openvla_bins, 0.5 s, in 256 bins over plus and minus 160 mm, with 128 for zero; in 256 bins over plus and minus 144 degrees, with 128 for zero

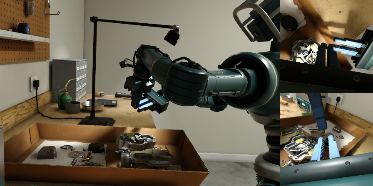R -5 58 973, -72 27 -64, -66 -54 51, 12. L -18 39 933, -21 80 56, 72 -26 64, 6. Camera 368, 6 -99 -16

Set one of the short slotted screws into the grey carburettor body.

172 112 167 128 128 128 29 140 139 116 125 119 121 9
